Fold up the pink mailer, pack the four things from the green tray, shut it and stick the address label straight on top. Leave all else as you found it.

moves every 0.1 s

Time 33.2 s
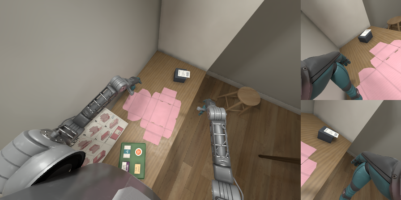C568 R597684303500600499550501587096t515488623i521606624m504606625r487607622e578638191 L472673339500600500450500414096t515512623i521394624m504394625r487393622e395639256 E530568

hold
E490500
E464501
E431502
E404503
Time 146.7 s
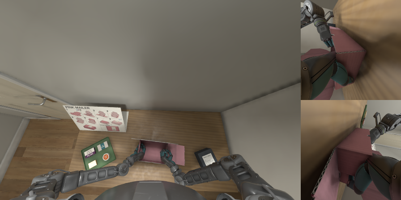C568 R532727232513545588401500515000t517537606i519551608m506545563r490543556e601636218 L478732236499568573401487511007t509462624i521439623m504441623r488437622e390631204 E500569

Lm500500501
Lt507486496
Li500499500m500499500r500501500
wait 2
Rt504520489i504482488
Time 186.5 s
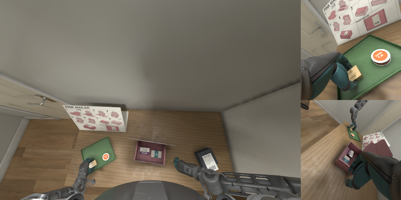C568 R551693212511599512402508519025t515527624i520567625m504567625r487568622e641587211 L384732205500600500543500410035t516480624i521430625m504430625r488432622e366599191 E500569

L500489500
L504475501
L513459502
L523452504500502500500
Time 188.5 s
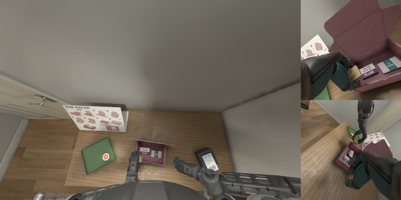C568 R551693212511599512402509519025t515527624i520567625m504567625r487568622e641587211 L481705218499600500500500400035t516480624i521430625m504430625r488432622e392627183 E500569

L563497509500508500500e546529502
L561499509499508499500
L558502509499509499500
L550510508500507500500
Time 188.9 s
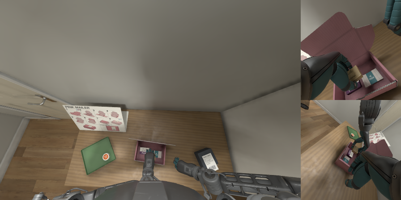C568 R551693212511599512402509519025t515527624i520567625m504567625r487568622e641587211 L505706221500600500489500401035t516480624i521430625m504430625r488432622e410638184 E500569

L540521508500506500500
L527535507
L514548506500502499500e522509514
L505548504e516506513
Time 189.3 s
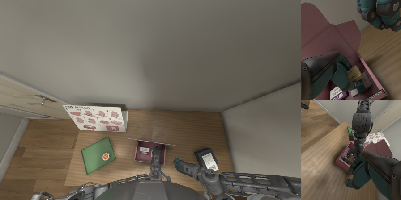C568 R551693212511599512402509519025t515527624i520567625m504567625r487568622e641587211 L515721223499600500485500401035t516480624i521430625m504430625r488432622e423642188 E500569

L501537502e511504509
L500520500
hold
L500501501
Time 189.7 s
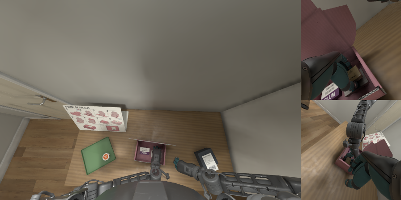C568 R551693212511599512402508519025t515527624i520567625m504567625r487568622e641587211 L515728224500600500485500401035t516480624i521430625m504430625r488432622e427644190 E500569

L500500501
hold
Lt499484497i499509498m501504499
L500501499t499495500i500503500m500501500r500501500
L500502499t500501500i500499500m500499500r500499500
Lt500503500i500497500m500497500r500496500
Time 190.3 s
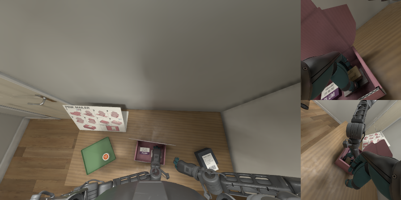C568 R551693212511599512402508519025t515527624i520567625m504567625r487568622e641587211 L515729224500600500485500401036t515481625i521430625m504430625r488431622e427644190 E500569

L500499500t500504500i500495500m500495500r500495500
L500497500t500516499i500482500m500482500r500482500
L500491500t500519499i500478500m500479500r500476499
L499473498t500515500m500482500
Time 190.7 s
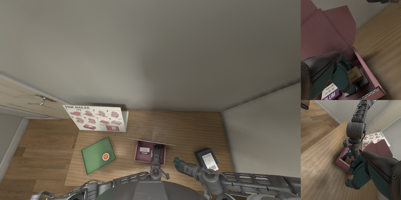C568 R551693212511599512402508519025t515527624i520567625m504567625r487568622e641587211 L515727224500600500485500401067t515495624i521413626m504414626r488414623e426644190 E500569

L497456497t500506500
L489452495500501500500e476493493
L480459496500502501500
L468472496500503501500
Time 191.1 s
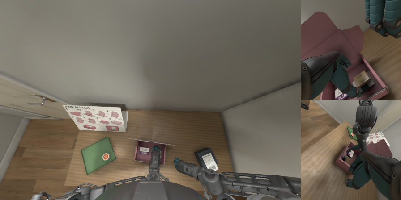C568 R551693212511599512402508519025t515527624i520567625m504567625r487568622e641587211 L511710222500600500483500401081t515501624i521405625m504405625r488404621e418641187 E500569

L458484495500503500500
L448494496500504500500
L442500497500505500500e444474508
L440503497500505500500e445470512
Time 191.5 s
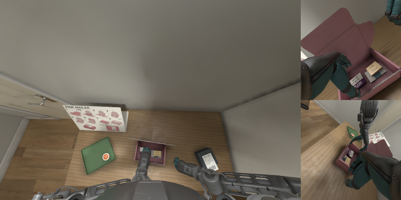C568 R551693212511599512402508519025t515527624i520567625m504567625r487568622e641587211 L495706221500600500479500402081t515501624i521405625m504405625r488404621e398633188 E500569

L440504497500505500500e448466512
L440504496500505500500e452462511
L440504496500505500500e456459512
L440503497501505500500e460457513
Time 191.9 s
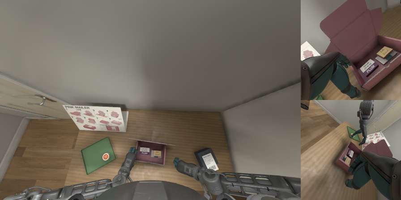C568 R551693212511599512402508519025t515527624i520567625m504567625r487568622e641587211 L467708220500600500471500404081t515501624i521405625m504405625r488404621e378618193 E500569

L441503496501505500500
L440504496500505500500
L440504496500505500500
L441506497500505500500
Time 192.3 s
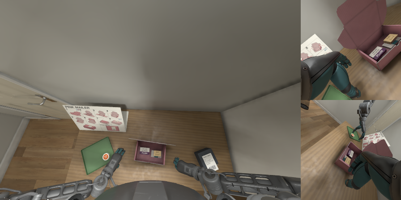C568 R551693212511599512402508519025t515527624i520567625m504567625r487568622e641587211 L443709218500600500465500406081t515501624i521405625m504405625r488404621e366600198 E500569

L443510496500504500500
L446516497500503500500
L448522497501503500500
L451529498
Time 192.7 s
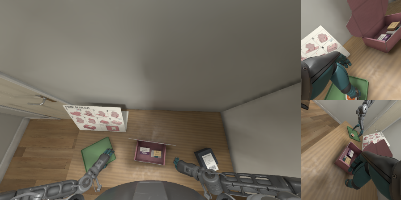C568 R551693212511599512402508519025t515527624i520567625m504567625r487568622e641587211 L421715217500600500460500408081t515501624i521405625m504405625r488404621e361591201 E500569

L456532497
L473523499
L489510499
hold
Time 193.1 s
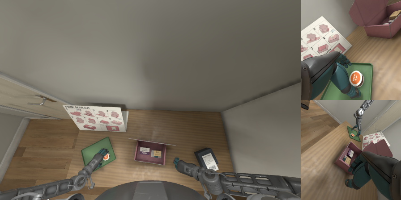C568 R551693212511599512402508519025t515527624i520567625m504567625r487568622e641587211 L409724216500600500459500409081t515501624i521405625m504405625r488404621e362593200 E500569

hold
hold
L501509501t500494500i500505500m500505500r500506500
L501519501
L502522501t500494500i500505500m500505500r500506500
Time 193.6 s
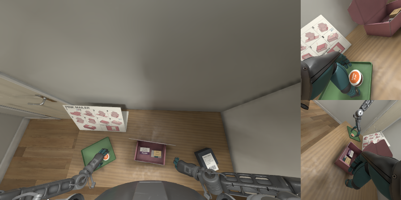C568 R551693212511599512402508519025t515527624i520567625m504567625r487568622e641587211 L409727217500600500460500409073t515497624i521409625m504409625r488409621e363596199 E500569

L501517500t500495500i500505500m500505500r500506500
L500510500t500495500i500505500m500505500r500506500
Lt500495500i500505500m500505500r500505500
Lt500495500i500505500m500505500r500505500
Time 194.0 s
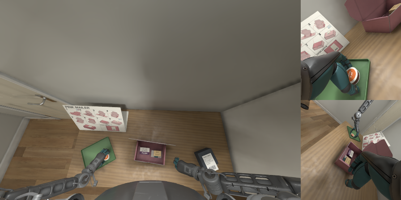C568 R551693212511599512402508519025t515527624i520567625m504567625r487568622e641587211 L409732216500600500460500409061t515491624i521415625m504414625r488416621e365600199 E500569

Lt500495500i500505500m500505500r500505500
Li500505500m500505500r500505500
Lt500496500i500505500m500505500r500505500
Lt500496500i500505500m500505500r500505500
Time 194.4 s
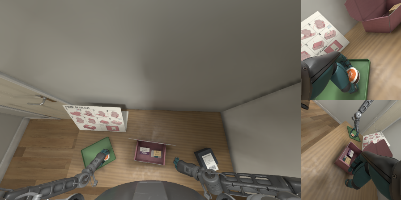C568 R551693212511599512402508519025t515527624i520567625m504567625r487568622e641587211 L409732216500600500460500409050t515486624i521421625m504421626r488421621e365600199 E500569

Lt500496500i500505500m500505500r500505500
Lt500501500i499500500m500505500r500505500
Lt500493499i500503499m500502499
Lt501485498i500507499m500503499
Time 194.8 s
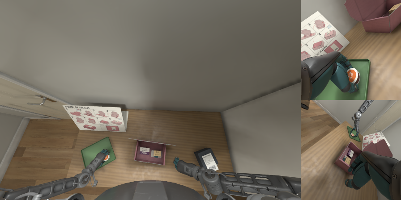C568 R551693212511599512402508519025t515527624i520567625m504567625r487568622e641587211 L409732216500600500460500409048t515486624i521423625m504424626r488427621e365600199 E500569

Lt501478496i500511498m500504498
hold
Lt501480496i499513498m500508498r500501500
hold
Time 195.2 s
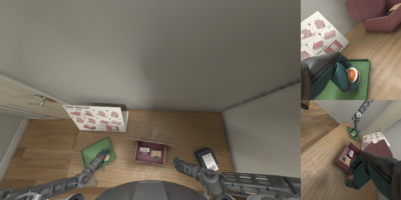C568 R551693212511599512402508519025t515527624i520567625m504567625r487568622e641587211 L409732216500600500460500409045t515483624i521423625m504423625r488428621e365600199 E500569

hold
L500493500i500513498
L501483501
L505465501
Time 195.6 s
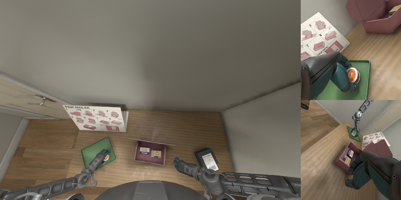C568 R551693212511599512402508519025t515527624i520567625m504567625r487568622e641587211 L409730216500600500460500409045t515483624i521423625m503423625r488429621e364598199 E500569

L513452502
L524451503500498500500
L534461505500497500500
L546475505499496500500
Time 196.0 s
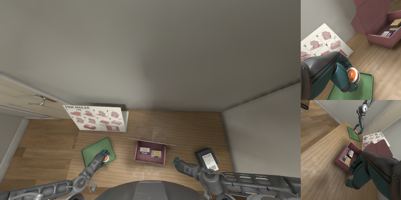C568 R551693212511599512402508519025t515527624i520567625m504567625r487568622e641587211 L418711218500600500462500408045t515483624i521423625m503423625r488429621e360587202 E500569

L554485506500495500500e507521496
L561492508500494500500
L563495508500494500500
L564496507500494500500
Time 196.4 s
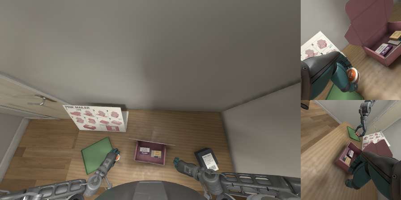C568 R551693212511599512402508519025t515527624i520567625m504567625r487568622e641587211 L438707220500600500468500405045t515483624i521423625m504423625r488429621e364598199 E500569

L564495508500494500500
L564495508500494500500
L563496508500494500500e541548490
L561498507500494500500e545546492
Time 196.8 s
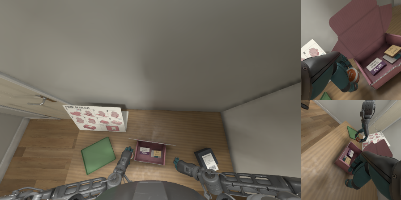C568 R551693212511599512402509519025t515527624i520567625m504567625r487568622e641587211 L467705223500600500477500403045t515483624i521423625m504423625r488429621e378618193 E500569

L558502508500494500500e548542493
L549512507500495500500e546535494
L538525507500496499500e540528498
L522540506e532521502
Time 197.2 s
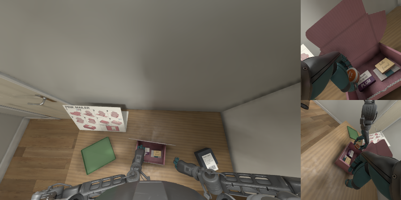C568 R551693212511599512402509519025t515527624i520567625m504567625r487568622e641587211 L487710226500600500484500401045t515483624i521423625m504423625r488429621e396633191 E500569

L511549505e526516505
L504543503500500500500e518510505
L501528502
L500513500
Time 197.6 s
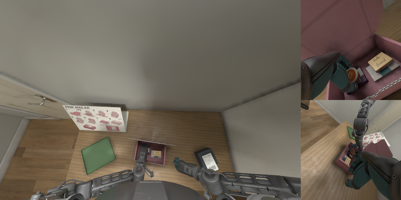C568 R551693212511599512402509519025t515527624i520567625m504567625r487568622e641587211 L490725228500600500484500401045t515483624i521423625m504423625r488429621e404637192 E500569

hold
hold
hold
hold
Rt500491500i501509500m500509500r500509500 L499501500t501490499i499506500m501504500
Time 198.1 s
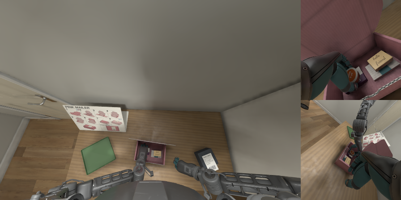C568 R551693212511599512402508519025t515527624i520567625m504567625r487568622e641587211 L490727228500600500484500401045t515483624i521423625m504423625r488429621e405638192 E500569

L499502499t501500500i500501500m500501500
Lt500502500i500498500m500498500r500498500
Ri500503500m500503500 L500500500t500504500i500496500m500496500r500495500
L500497500t499506500i500493500m500492500r500487500
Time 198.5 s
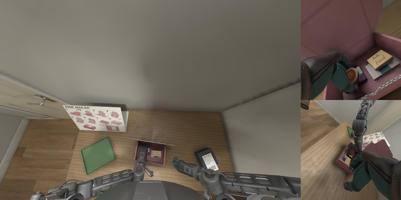C568 R551693212511599512402508519043t515518624i521576626m504576625r487576622e641587211 L490728227500600500484500401051t516487624i521420626m504420626r488426621e405638192 E500569

L500491500m500494500
L499473498r500492500
L498455497500501500500t500501500i500499500
L495450497500505500500e475487501
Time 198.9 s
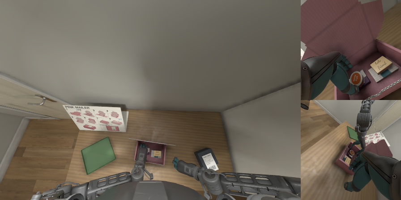C568 R551693212511599512402508519044t515518624i521576626m504576625r487577622e641587211 L489715227500600500483500401061t515491624i521416625m504415625r488416621e401635191 E500569

L491457500500511501500
L487468502500517501500
L484477503499523501500
L481484503498527501500
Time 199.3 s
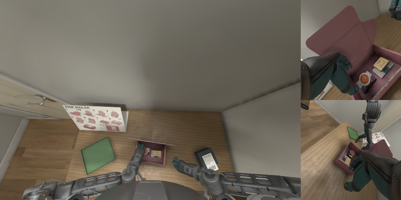C568 R551693212511599512402508519044t515518624i521576626m504576625r487577622e641587211 L485704227499600500463500407061t515491624i521416625m504415625r488415621e389628196 E500569

L480487504498530502500
L480489502498530503500
L481489501498530504500
L482488500497530505500e478473531
